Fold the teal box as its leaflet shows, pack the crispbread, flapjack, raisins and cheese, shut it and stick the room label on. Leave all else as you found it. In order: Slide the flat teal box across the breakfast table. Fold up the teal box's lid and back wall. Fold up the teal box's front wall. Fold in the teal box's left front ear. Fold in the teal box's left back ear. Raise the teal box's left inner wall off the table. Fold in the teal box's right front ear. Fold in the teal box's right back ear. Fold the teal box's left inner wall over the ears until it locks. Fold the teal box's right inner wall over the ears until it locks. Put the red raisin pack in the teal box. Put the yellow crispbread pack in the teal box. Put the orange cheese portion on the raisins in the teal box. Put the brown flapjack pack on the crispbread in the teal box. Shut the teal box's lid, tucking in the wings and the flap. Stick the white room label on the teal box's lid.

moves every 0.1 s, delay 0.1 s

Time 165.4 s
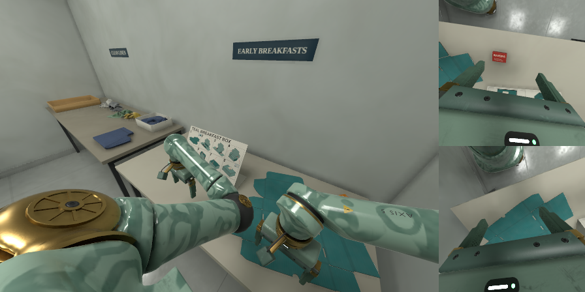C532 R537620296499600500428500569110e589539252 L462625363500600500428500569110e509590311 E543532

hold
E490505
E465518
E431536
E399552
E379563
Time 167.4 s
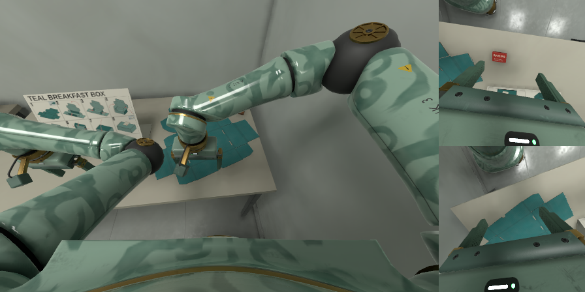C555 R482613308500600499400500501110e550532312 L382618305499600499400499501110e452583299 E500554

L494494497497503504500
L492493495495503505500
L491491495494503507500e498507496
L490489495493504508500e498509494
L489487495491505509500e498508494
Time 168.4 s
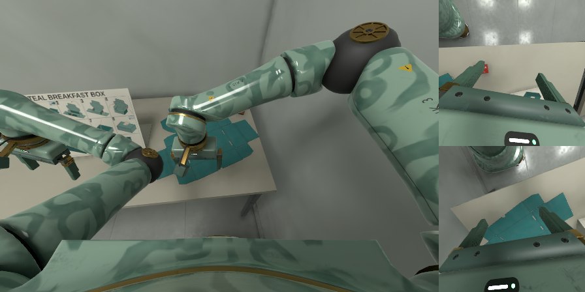C555 R482613308500600499400500501110e550532311 L372605302468591475406473521110e450590295 E500554

L491470501485508517500e498512490
L493466503484509518500e498513489
L496464505483510520500e498514487
L500462508482510521500e498515486
L505459512482510523500e498515485
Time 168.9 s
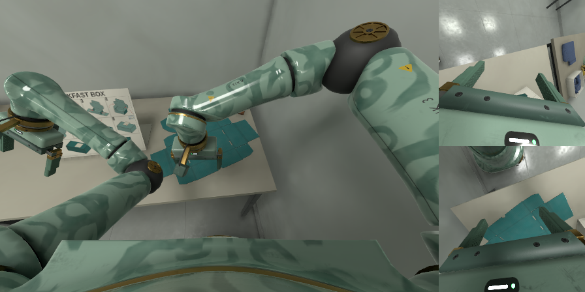C555 R482613308500600499400500501110e550532311 L368590303440570462421455543110e449595290 E500555

L510457515482511524500e497515484
L516457518483511526500e495516482
L521457521485510529500e491517481
L525459524489511532500e484518480
L526463526495512534500e473518478
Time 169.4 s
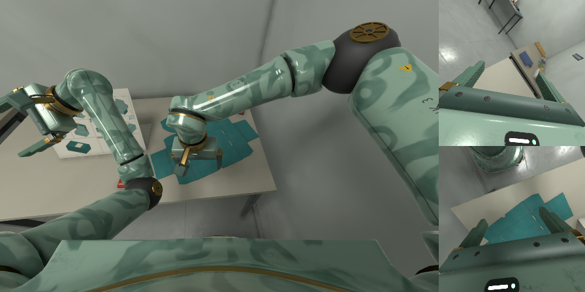C555 R482613308500600499400500501110e550532312 L376566312409518462459443571110e445604280 E500554

L525469528502515537500e460517476
L521479528507518536500e449514475
L517491526509521533500e442509474
L514500524508524531500
L513506523504526529500
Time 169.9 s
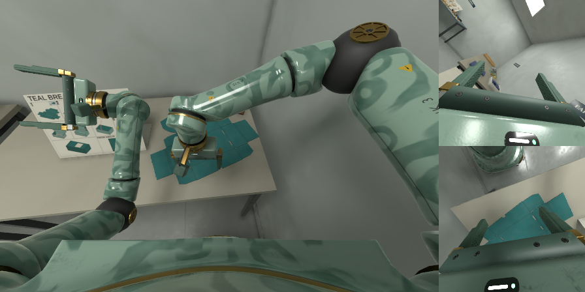C555 R482613308500600499400500501110e550532312 L387555325407465486515431571110e426610270 E500554

L518507525495528531500
L527502529483525535500e444486471
L536496531475518536500e460487476
L542493531473509535500e475491483
L546494530474504535500e483493488
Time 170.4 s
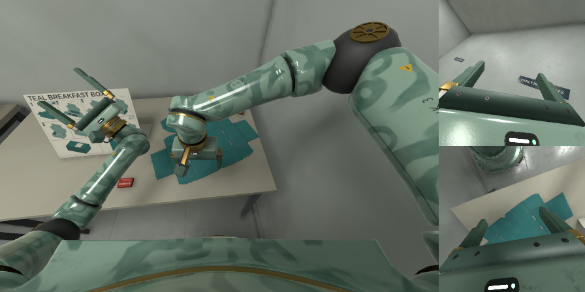C555 R482613308500600499400500501110e551532312 L399557339444423531575469559110e400606257 E500555

L546498529475501536500e488495491
L546504527477501536500e490496491
L546511524478501536500e491496492
L546519522479501537500e490495492
L544525518480502538500e490495493
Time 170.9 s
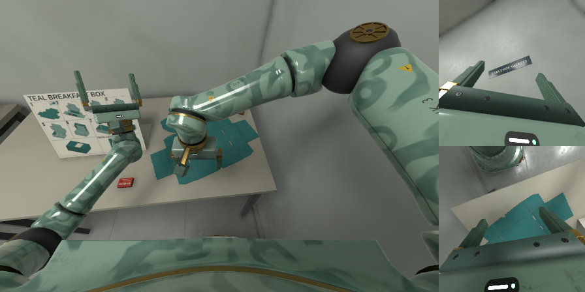C555 R482613308500600499400500501110e550532312 L423558354495425566573543554110e394604252 E500554

L541532514481504539500e490495492
L539539509481505539500
L534544503482505539500
L529548497483507539500
L524551493484509538500
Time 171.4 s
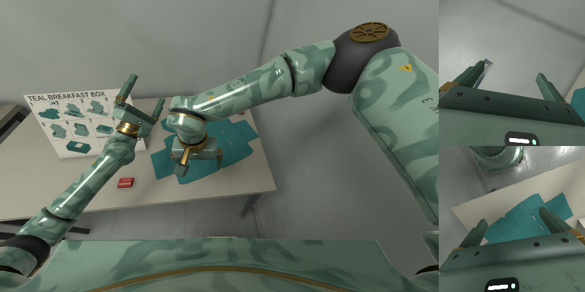C555 R482613308500600499400500501110e550532312 L444576360539463584526592528110e391602248 E500554

L519552488485510537500e491493497
L516550484486512536500e492494500
L515544481486514534500e492492505
L517535480486517531500e491489515
L521521482485519525500e490483528
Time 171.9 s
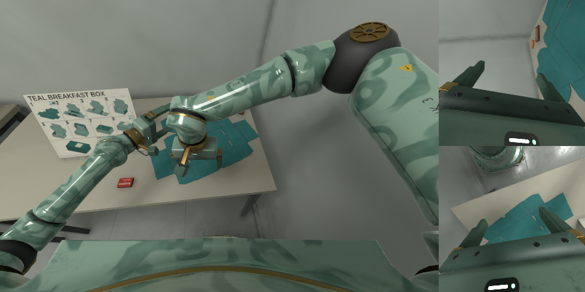C555 R482613308500600499400500501110e550532312 L455604352562524575460592503110e386599249 E500554

L525505486485518518500e491477539
L524491491486515512500e492472542
L520485494487511508500e493470540
L514484494487508507500e493469537
L507485494488506507500e493468532
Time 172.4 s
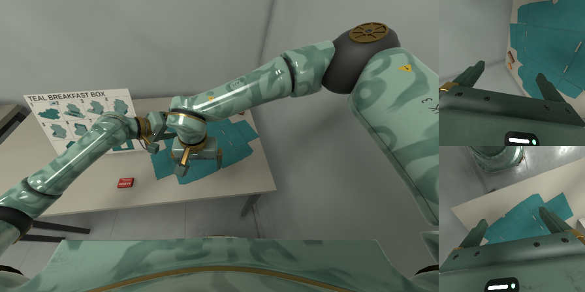C555 R482613308500600499400500501110e550532312 L466604347567556548437578497110e382586268 E500554

L501486494489505509500e493466528
L497487494490503510500e494465523
L493488492490501511500e495465520
L489491490489500511500e495466516
L486495488488499512500e495468513
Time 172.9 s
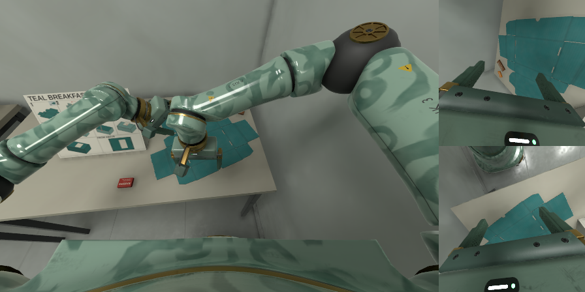C555 R482613308500600499400500501110e550532311 L466599344559573534426566488110e380572278 E500554

L482499485488497513500e496469510
L479503481488496515500e496471507
L476506478488494517500e497473506
L474508477488493518500e497474505
L471509476488492518500e497476503
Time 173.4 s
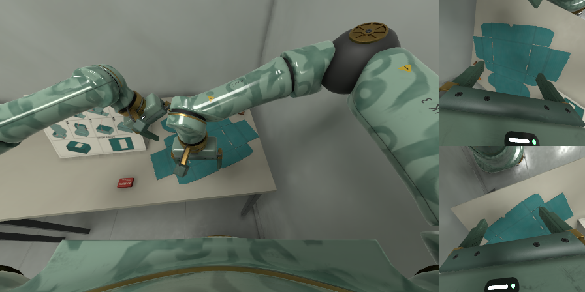C555 R482613308500600499400500501110e550532312 L456599336537591520414541471110e377556282 E500554

L470509476490492517500e498479501
L470508476491492517500e498482500
L470506478492492516500e499483500
L472504481494492515500e498483499
L474502483495493514500e497485498
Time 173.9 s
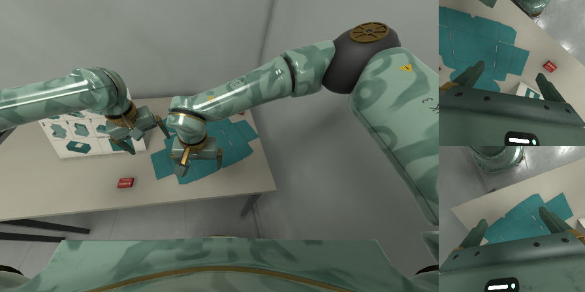C555 R482613308500600499400500501110e550532312 L440603324506600507412508454110e375546282 E500554

L475501484495493513500e499487499
L477500485496494512500e498490498
L480499487497495510500e500490499
L483499489498495509500
L485498491499495508500
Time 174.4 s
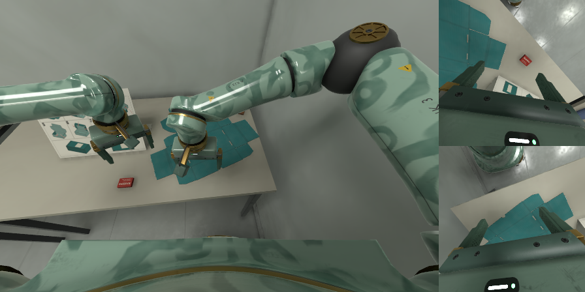C555 R482613308500600499400500501110e550532312 L427604316484599500418486444110e374539281 E500554

L488498493499497506500
L490499494499498505500
L493499495499498504500
L496499497
L498499499
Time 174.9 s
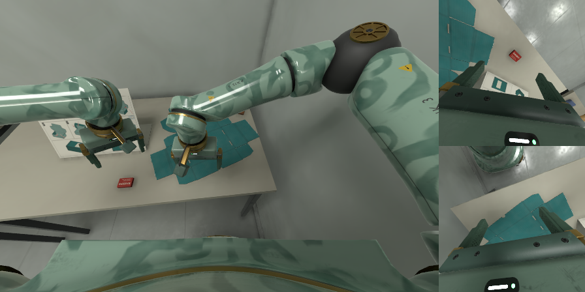C555 R482613308500600499400500501110e550532312 L421603313473596497424477440110e374537280 E500554

hold
hold
hold
B501504498
B505513493
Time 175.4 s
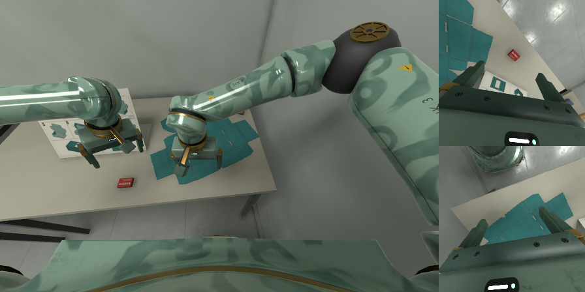C555 R482613308500600499400500501110e550532311 L421603313473596496424476440110e373537279 E500554

B510525487
B514537481
B518547476
B522555471
B524559469
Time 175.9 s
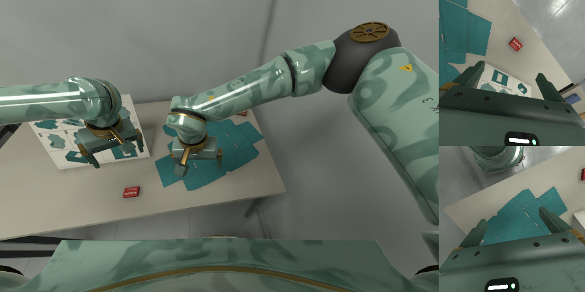C555 R482613308500600499400500501110e552532311 L421603313473596496424476440110e376537277 E500555

B525561468
B523559470
B521555472
B518547475
B515538480
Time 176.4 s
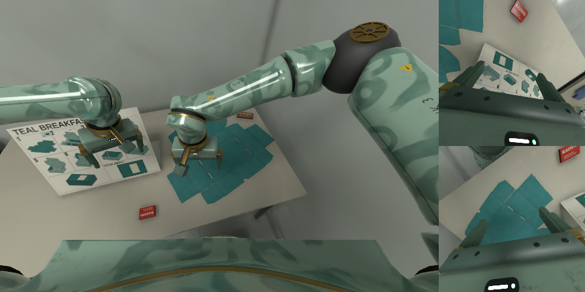C555 R483613308500600499400500501110e551532311 L421603313473596496424476440110e374537279 E500554

L502499499 B510526487
B505513494
hold
L503498498500500501500
hold
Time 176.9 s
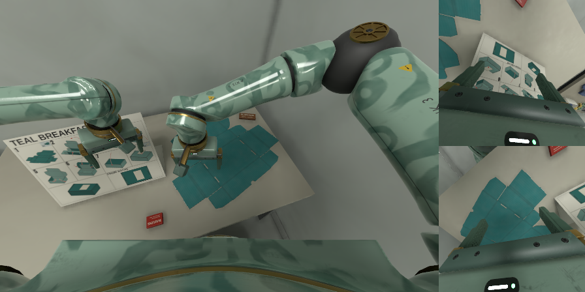C555 R482613308500600499400500501110e550532312 L420603312473596496424476440110e373537280 E500554

hold
hold
hold
hold
hold
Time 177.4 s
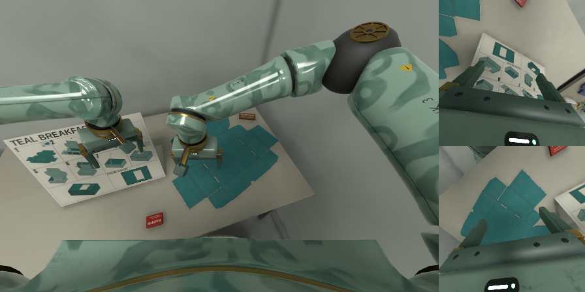C555 R482613308500600499400500501110e550532312 L421603312472596496424476440110e373537280 E500554

hold
hold
R499499499499501501500
R495498499497504504500
R491496499495507507500e507503501
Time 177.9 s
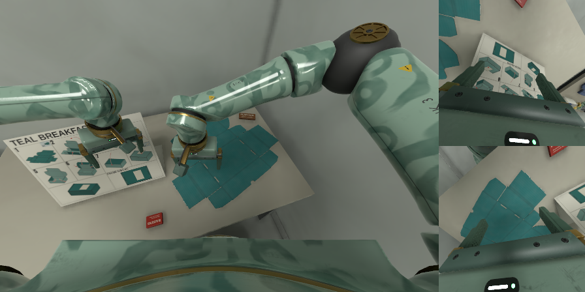C555 R481612308497600497400498503110e551533312 L421603312472596496424476440110e374537280 E500554

R487494500493511510500e509503501
R483490501491514513500e512504501
R478486503488518516500e517510502
R475480507486522520500e521510501
R473474514483526523500e524513501
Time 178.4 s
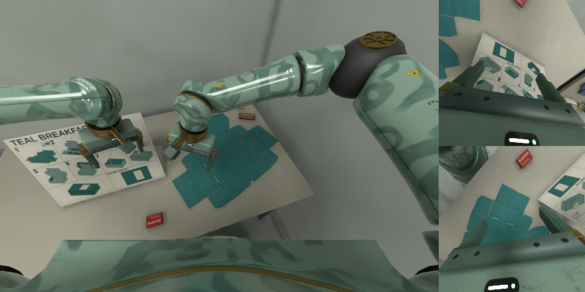C555 R473608309475596486406479528110e556534312 L421603312472596496424476440110e374537280 E500554

R473466522481530525500e525514500
R476460531478534527500e528518499
R481450546475538531500e531517497
R491444560473541533500e533519495
R503441574472543535500e533520493
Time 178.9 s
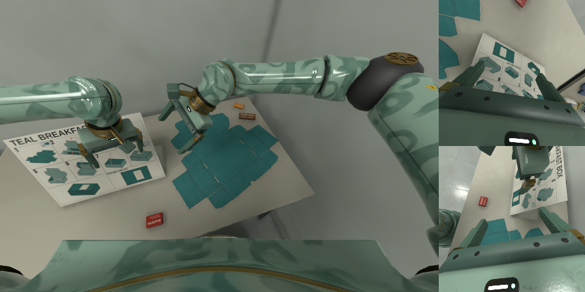C555 R461585330420560489464469588110e573543311 L421603312472596496424476440110e373537280 E500554

R517441582473543536500e532521491
R528447584476541537500e528521490
R533456579480539536500e521522491
R531469568485535532500e511523493
R525480556490532528500e501524496
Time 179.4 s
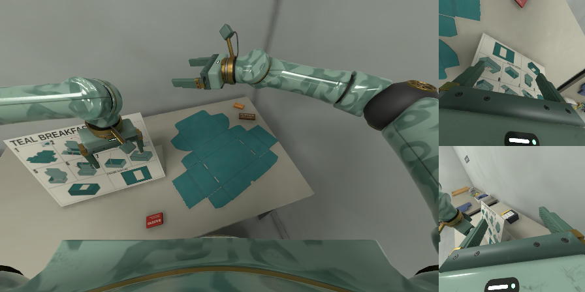C555 R473562367407512535535505593110e583551308 L421603312472596496424476440110e373537280 E500554

R519491545493530524500e493523498
R512503533493528519500e485524499
R502512522493526516500e477525500
R490521509493524512500e468525501
R481527498493523509500e462524501
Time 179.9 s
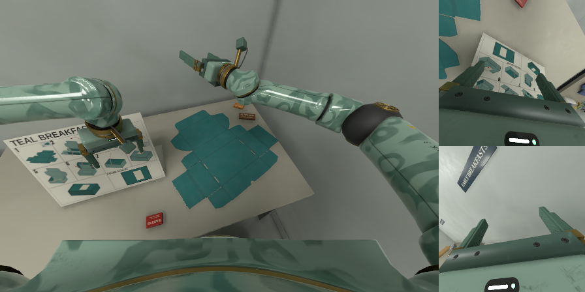C555 R479564386438491578571536561110e576565307 L421603312472596496424476440110e373537280 E500554

R480529493490523507500e458522499
R491529496485524509500e460519497
R514526508477528517500e467513497
R540525522470534528500e477506498
R560524530467537537500e486500500
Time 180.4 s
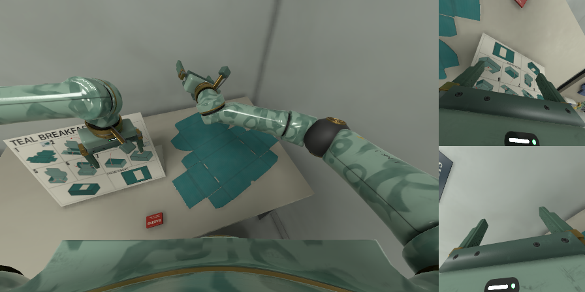C555 R479577387475506597577562516110e561572306 L421603312472596496424476440110e374537280 E500554

R566525526468538541500e493497501
R562525516470537541500e496495502
R554526505473536538500e497494503
R545525497475535534500e497494503
R536524490477532530500e497495503
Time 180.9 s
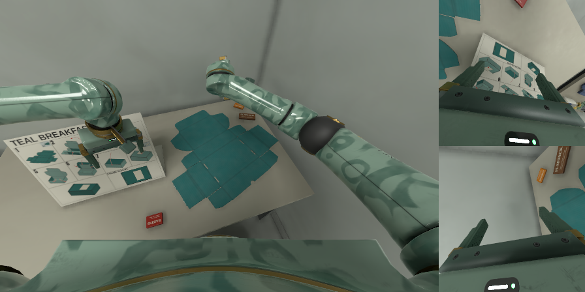C555 R512592394519558579498581441110e558571307 L421603312472596496424476440110e373537280 E500554

R528521486478530527500e498495502
R521517483480526523500e498495502
R516514482481524520500e497495502
R511511483483521517500e498496501
R507508484486518514500e498497501
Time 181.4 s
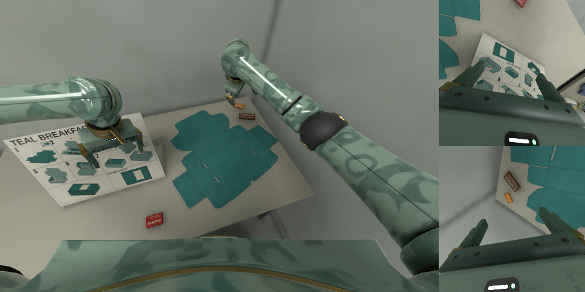C555 R522600387519586547444549433110e558569307 L421603312472596496424476440110e373537280 E500554

R505506486488514512500e499497501
R503504488490511509500e500497501
R503503491492508507500
R502501494495506505500
R501500496497503502500
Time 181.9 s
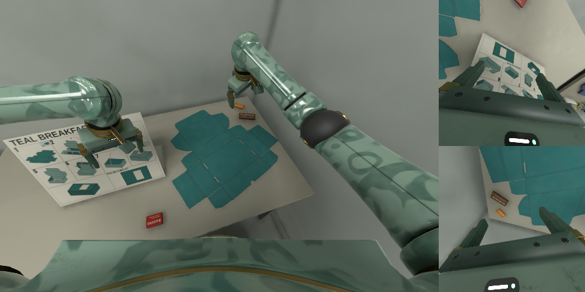C555 R524603381511595528423526441110e558568308 L421603312472596496424476440110e373537280 E500555

hold
hold
R500499500500500500500
hold
R500500500
R500504500 L500503500
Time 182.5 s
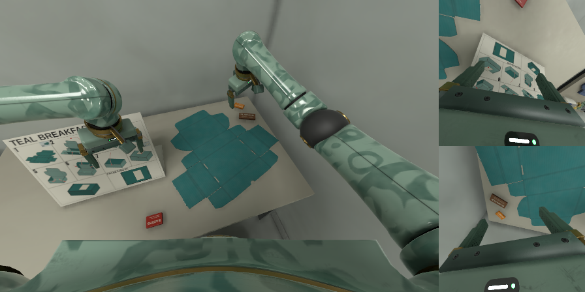C555 R524603380511596526422524442110e557567308 L421603312472596496424476440110e373537280 E500554

R500510500e498514500 L500510500e500506502
R501517500e498525502 L500517500e500513503
R501524500499501500500e499532502 L500523500e499519504
R501528500e499533502 L500527501e499522505
R500529499e500533502 L500528499499500500500e499523505
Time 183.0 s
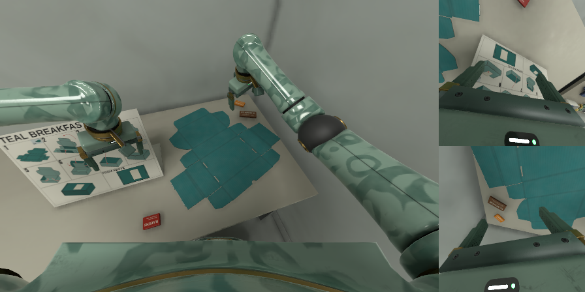C555 R524604378511596525422524442110e557569306 L421604310472596496424476440110e373535278 E500554

R500525499e500531502 L500524499e499523504
R500521500e500528503 L500521500e499520504
R500522500e500529503 L500521500e498520504
R500522500e501529504 L500521499e498521504
R500522499e501530504 L500522499e498522504
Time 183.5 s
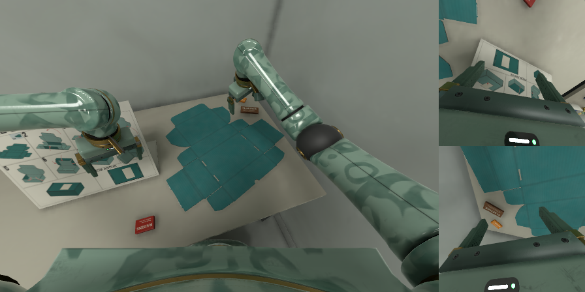C555 R524606373511596525422524442110e557575303 L420605306472596495424475440110e373536277 E500554

R501522499e501530504 L500522499e498523505
R501521499e500530504 L501521500e498522505
R500520500e500529504 L501520500e498521505
R500520500e500529504 L500520499e498521504
R500516499e500527505 L500518498e497520503
